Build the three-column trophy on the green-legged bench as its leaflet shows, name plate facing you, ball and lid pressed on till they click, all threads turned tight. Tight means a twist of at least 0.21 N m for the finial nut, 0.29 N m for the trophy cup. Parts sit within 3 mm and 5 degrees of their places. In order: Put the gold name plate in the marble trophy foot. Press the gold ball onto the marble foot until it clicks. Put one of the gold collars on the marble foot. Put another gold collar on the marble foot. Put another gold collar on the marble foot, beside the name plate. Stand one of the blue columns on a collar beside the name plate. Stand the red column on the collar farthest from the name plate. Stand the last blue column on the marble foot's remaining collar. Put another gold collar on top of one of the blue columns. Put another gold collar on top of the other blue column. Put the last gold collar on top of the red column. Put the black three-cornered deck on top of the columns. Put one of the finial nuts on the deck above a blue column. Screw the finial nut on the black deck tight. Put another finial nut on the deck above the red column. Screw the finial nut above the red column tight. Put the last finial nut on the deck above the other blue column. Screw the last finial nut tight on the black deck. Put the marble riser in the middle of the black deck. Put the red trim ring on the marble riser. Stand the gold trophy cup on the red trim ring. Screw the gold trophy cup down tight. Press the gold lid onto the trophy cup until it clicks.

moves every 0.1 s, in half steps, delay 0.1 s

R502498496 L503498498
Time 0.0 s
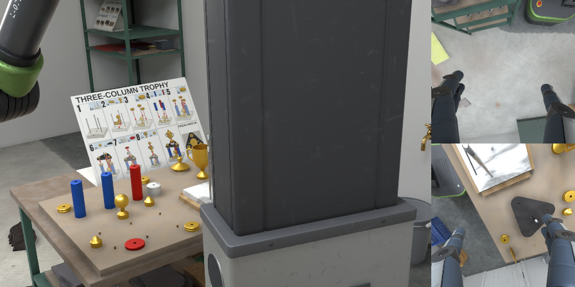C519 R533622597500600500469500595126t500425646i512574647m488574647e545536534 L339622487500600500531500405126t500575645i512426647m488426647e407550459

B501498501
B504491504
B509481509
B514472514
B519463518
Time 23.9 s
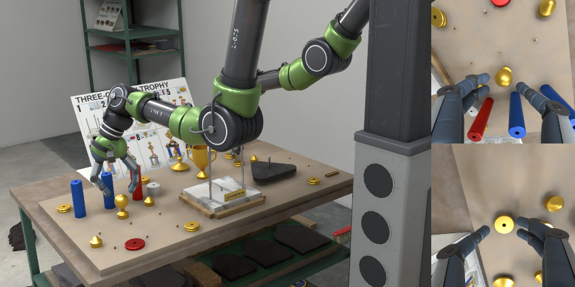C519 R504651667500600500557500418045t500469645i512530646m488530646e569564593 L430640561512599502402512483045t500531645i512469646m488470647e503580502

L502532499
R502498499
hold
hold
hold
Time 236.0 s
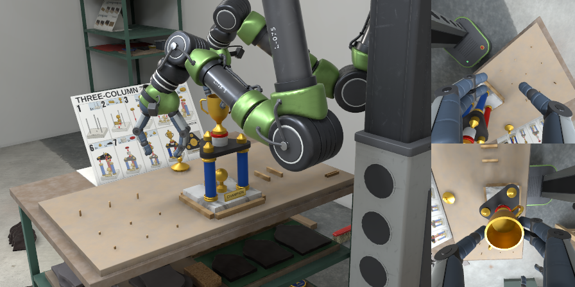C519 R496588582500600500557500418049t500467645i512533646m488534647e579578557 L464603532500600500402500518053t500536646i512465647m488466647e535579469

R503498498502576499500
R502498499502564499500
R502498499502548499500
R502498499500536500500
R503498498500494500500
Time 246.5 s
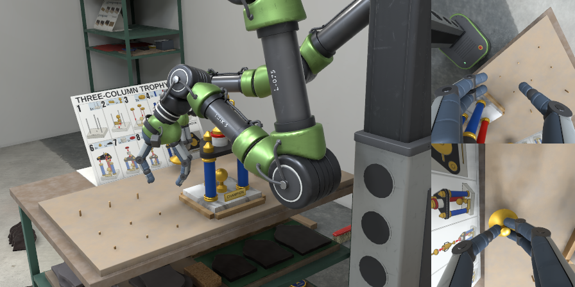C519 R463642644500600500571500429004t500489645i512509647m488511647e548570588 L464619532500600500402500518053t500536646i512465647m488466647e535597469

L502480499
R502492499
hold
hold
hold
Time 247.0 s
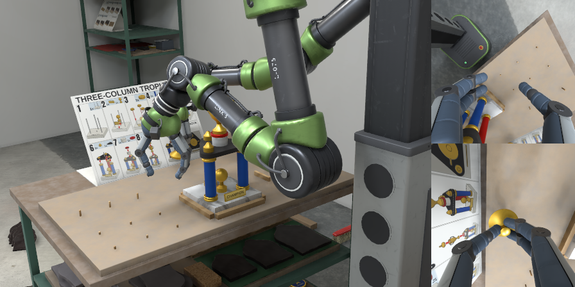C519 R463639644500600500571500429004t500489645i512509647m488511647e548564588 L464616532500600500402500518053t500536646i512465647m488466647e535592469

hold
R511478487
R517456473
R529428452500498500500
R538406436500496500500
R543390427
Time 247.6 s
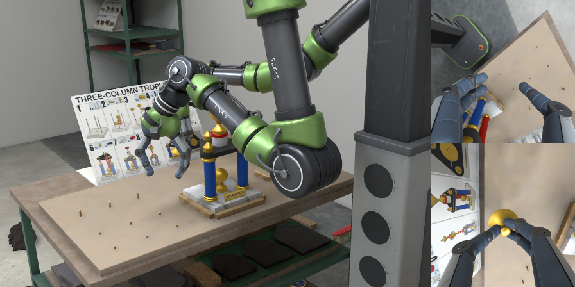C519 R464634641500600500571500429004t500489645i512509647m488511647e551569585 L464616532500600500402500518053t500536646i512465647m488466647e535592469

R546380420500496500500
R548378419500496500500t500511495m500488495
R546378417
R548378416499496498500
R546378417499496498500
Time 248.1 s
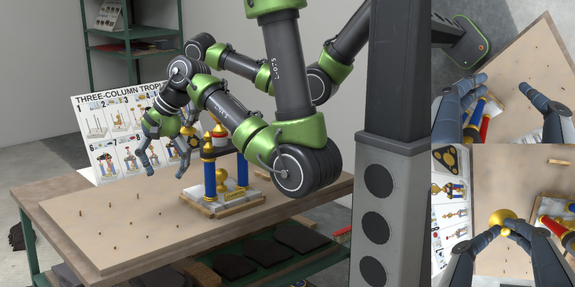C519 R472612626499600501573502431004t500489645i512509647m488511647e560579576 L464616532500600500402500518053t500536646i512465647m488466647e535592469

R546376417499496498500
R548378419499496498500
R548378416499496498500
R549380413
R553390405499496498500
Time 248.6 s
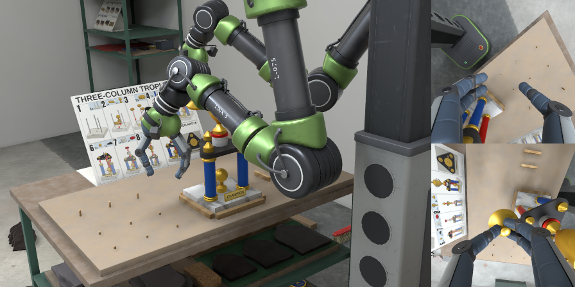C519 R481589610499600501574502433004t500489645i512509647m488511647e561581571 L464616532500600500402500518053t500536646i512465647m488466647e535592469

R558402399
R564428390499496498500
R564456387
R554492407
R538516433500498497500
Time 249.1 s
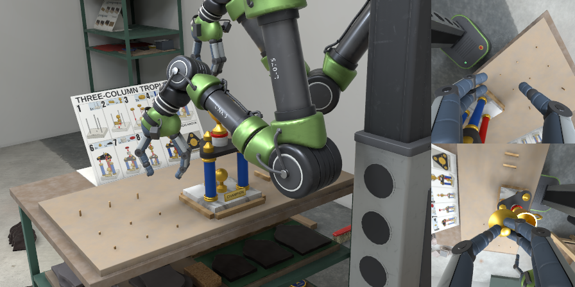C519 R491571591498600501576502435004t500489645i512509647m488511647e560581564 L464616532500600500402500518053t500536646i512465647m488466647e535592469

R522524462
hold
R505506494499500498500
hold
hold
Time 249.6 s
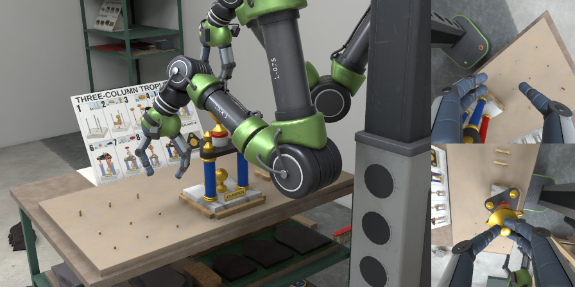C519 R496574582500600501576501435004t500489645i512509647m488511647e564584560 L464616532500600500402500518053t500536646i512465647m488466647e535592469

hold
Rt500510496m500487494
hold
hold
R503502500496500498500
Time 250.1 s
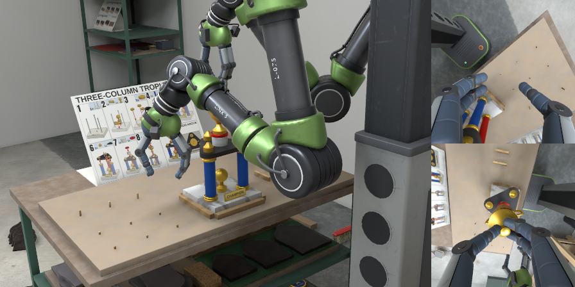C519 R496574582500600501576500435004t500489645i512509647m488511646e564584560 L464616532500600500402500518053t500536646i512465647m488466647e535592469

R498506501490500490500
R498510501488500487500
R498512501
R501514502
R503514500
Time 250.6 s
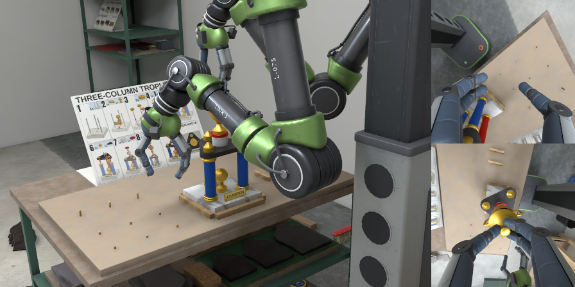C519 R495576582506600495576492435004t500489645i512509647m488511646e562583562 L464616532500600500402500518053t500536646i512465647m488466647e535592469

R504514499
R503514498
R503516498
R502520499
R502522499499500498500
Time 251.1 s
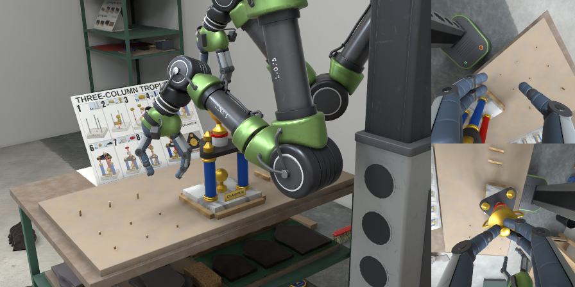C519 R495578582506600495576492435004t500489645i512509646m488511646e563584561 L464616532500600500402500518053t500536646i512465647m488466647e535592469

R502522499t500512494i500491496m500490496
hold
R500500500500500500500
hold
hold
hold
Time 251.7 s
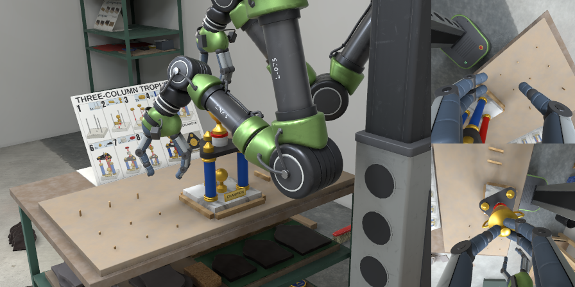C519 R495578582506600495576492435004t500489644i512509646m488511646e563584562 L464616532500600500402500518053t500536646i512465647m488466647e535592469

R502500499
hold
R502498499
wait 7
Rt500508497i500492497m500492497 Lt500504500i500496500m500496500
Rt500503499i500497499m500497499 Lt500512500i500488500m500487500
Rt500499500i500501500m500501500 Lt500513500i500487500m500487500
Rt500498500i500502500m500502500
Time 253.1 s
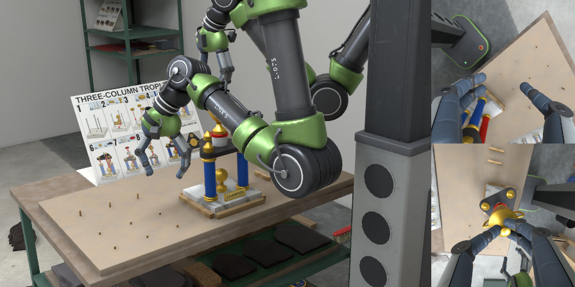C519 R495578582506600495576492435005t500489644i512510646m488512646e563584561 L464616532500600500402500518062t500540646i512461647m488461647e535592469

Rt500497500i500503500m500503500
Rt500496500i500504500m500504500
Rt500487501i500515500m500513500
Rt500479501i500526499m500521499
Rt500476501i500527500m500524500
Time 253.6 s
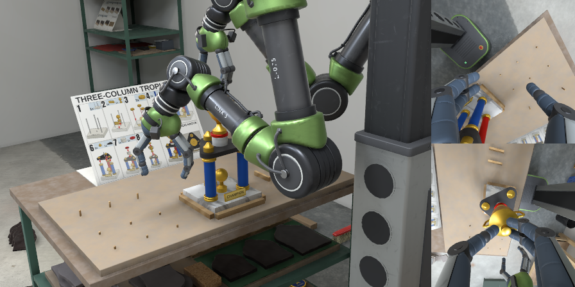C519 R495578583506600495576492436018t500482645i512516646m488518647e563584561 L464616532500600500402500518080t500549646i512452647m488452647e535592469

R504500499i500517500m500516500
Ri500507500
hold
R504496499 L506500501
R502480499499500498500 L520510508501508502500
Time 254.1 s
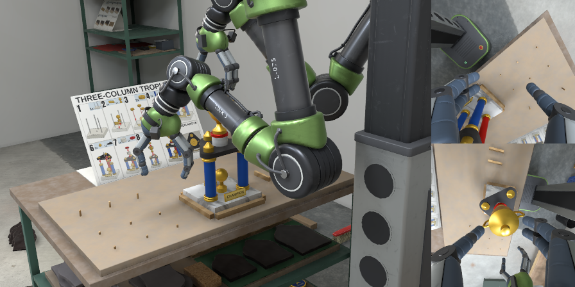C519 R495578582506600495576492435065t500459646i512541646m488540647e563584561 L464616532500600500402500518080t500549646i512452647m488452647e535592469

R504464499500500500500 L539520516501516504500
R510458503502500503500 L565536529502528506500
R520466508504502509500 L588548537501538509500
R536484516507506513500 L603556544504544509500
R550504525508512514500 L611560548505548511500
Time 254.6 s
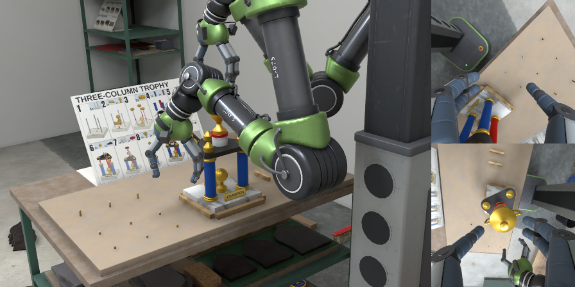C519 R496572583504600496576494435065t500459646i512541646m488540647e561582562 L471621536497600501404497529080t500549646i512452647m488452647e535589461

R561522540506524508500 L614564549507550510500
R569534554504534502500 L615564550507550510500
R572548566502544499500 L613564554507550507500
R575558574502550499500 L609560559507550507500
R577566576502550499500 L602554567509550506500
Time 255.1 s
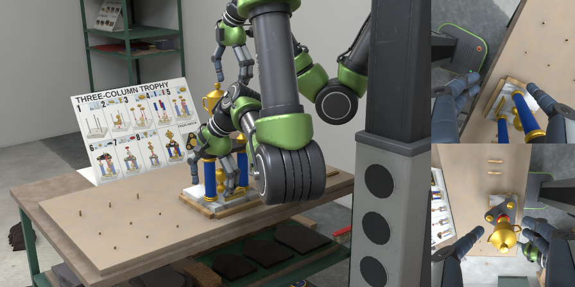C519 R507576591499600499565500424065t500459646i512541646m488540647e571587563 L493633545491599506419489558080t500549646i512452647m488452647e522585447

R577566573502548499500 L593546571509548506500
R568558560502542499500 L577536566508540504500
R554546547502534499500 L557526555505530504500
R535528529 L536514536504520502500
hold
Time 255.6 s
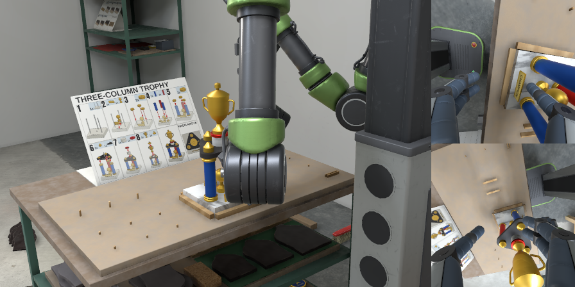C519 R520588604499600499539500408065t500459646i512541646m488540647e584592562 L509642558489599513440483578080t500549646i512452647m488452647e511588452

R507504503502504499500 L507502507502504499500
hold
hold
hold
hold
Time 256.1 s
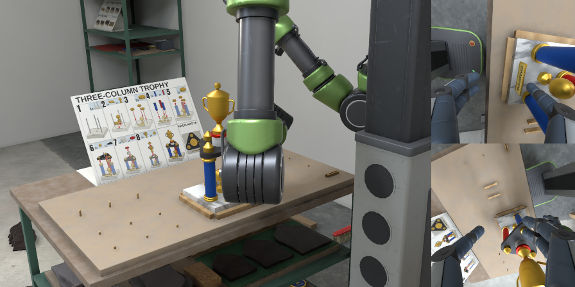C519 R522590606500600500534500406065t500459646i512541646m488540647e586592562 L511643560490598514444483581080t500549646i512452647m488452647e511588454

L497506507
L493514510
L493524510
L496530505
L502530499
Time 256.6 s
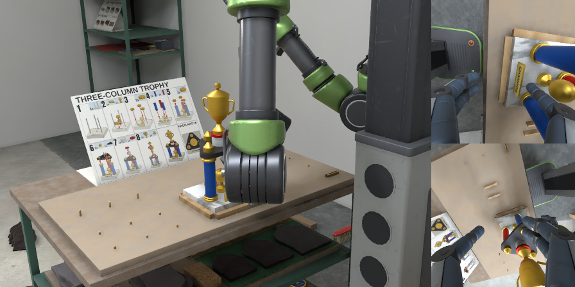C519 R522590606500600500534500406065t500459646i512541646m488540647e586592562 L510645562490598514443483581080t500549646i512452647m488452647e512589455

L505524494
L507514493
L507508493
L505502494
L505500494
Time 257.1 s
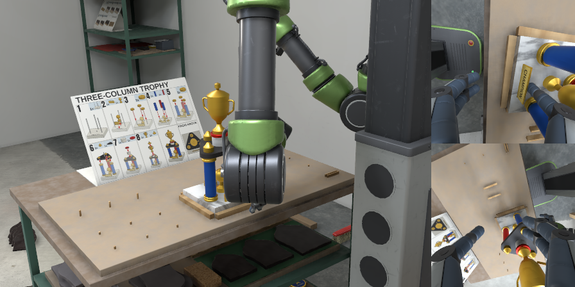C519 R522590606500600500534500406065t500459646i512541646m488540647e586592562 L511649561490598515444482581080t500549646i512452647m488452647e511589455

hold
hold
hold
hold
L498498504
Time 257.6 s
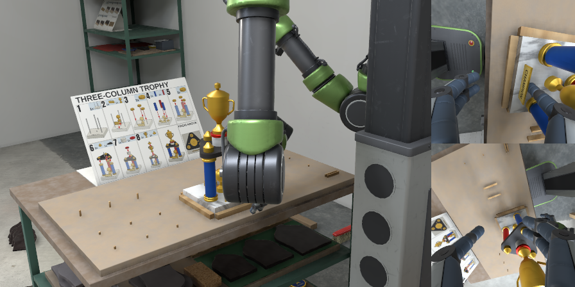C519 R522590606500600500534500406065t500459646i512541646m488540647e586592562 L511649561490598515443483581080t500549646i512452647m488452647e511589454

L494496509
L494486509
L496474505
L504464495
L511464487
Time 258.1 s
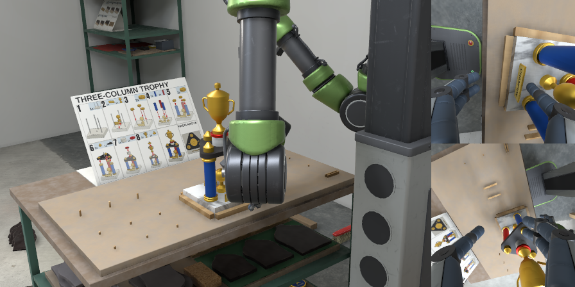C519 R522590606500600500534500406065t500459646i512541646m488540647e586592562 L510647562490598515443483581080t500549646i512452647m488452647e512589455

L511472485
hold
hold
hold
hold
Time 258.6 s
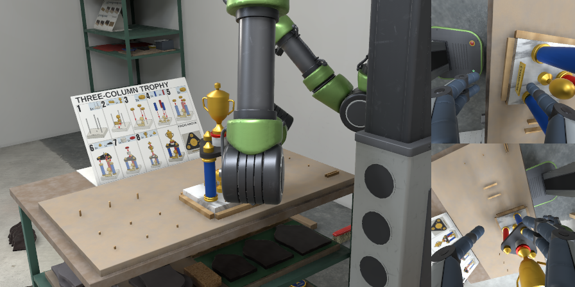C519 R522590606500600500534500406065t500459646i512541646m488540647e586592562 L511643560490598515443482581080t500549646i512452647m488452647e511588453

L494488485500494500500
L482476468499486498500
L460466445495474496500
L437462430494464495500
L416454428493456493500
L402444432493452493500
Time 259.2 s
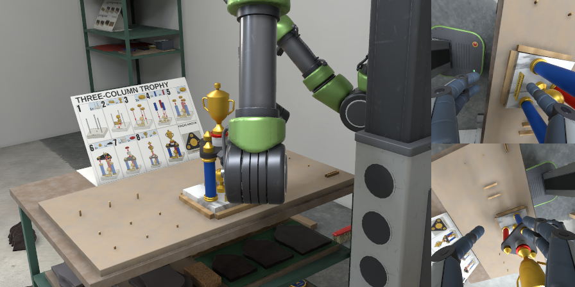C519 R522590606500600500534500406065t500459646i512541646m488540647e586592562 L506638554491599512435485574080t500549646i512452647m488452647e512586449

L395438440493450493500
L392438442493448493500
L390438446493448493500
L388436447493448490500
L389436449493450490500
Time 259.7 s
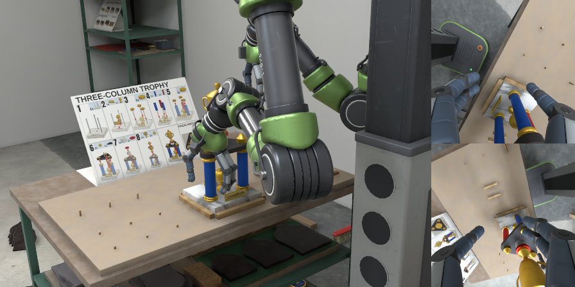C519 R522590606500600500534500406065t500459646i512541646m488540647e586592562 L486628542494600505413492549080t500549646i512452647m488452647e529586449

L395440450496454491500
L410450457495460494500
L430460464496468495500
L456474477
hold
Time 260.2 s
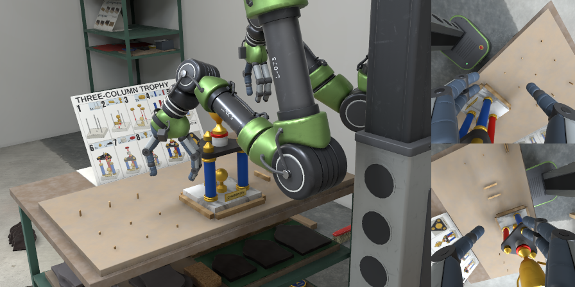C519 R522590606500600500534500406065t500459646i512541646m488540647e586592562 L467617533500600501402499522080t500549646i512452647m488452647e536591466

hold
L499496498
hold
hold
hold
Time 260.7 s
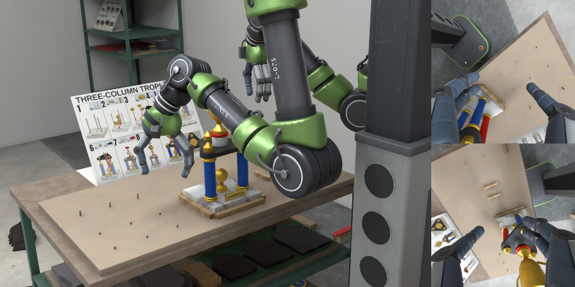C519 R522590606500600500534500406065t500459646i512541646m488540647e586592562 L464615532500600500402500518080t500549646i512452647m488452647e535592469

hold
hold
hold
hold
hold
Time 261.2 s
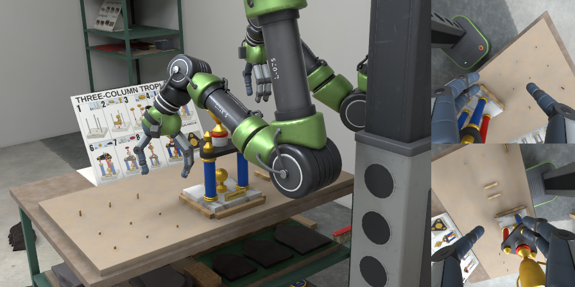C519 R522590606500600500534500406065t500459646i512541646m488540647e586592562 L464615532500600500402500518080t500549646i512452647m488452647e535592469

done
